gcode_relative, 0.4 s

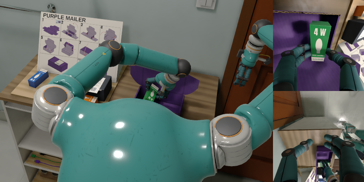R 560 -322 224, -1 12 -99, -100 2 1, 30, tips 0 -24 145, 12 23 147, -12 23 147. L 549 23 94, 29 47 -83, 6 86 50, 33, tips 0 25 145, 12 -25 146, -12 -25 146. Base. Camera -521 -92 995, 75 13 -64, 21 -98 4

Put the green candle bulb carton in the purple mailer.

T2 G91 G1 X5.7 Y12.8 Z-37.0 A0.0 B0.0 C0.0 S18.4
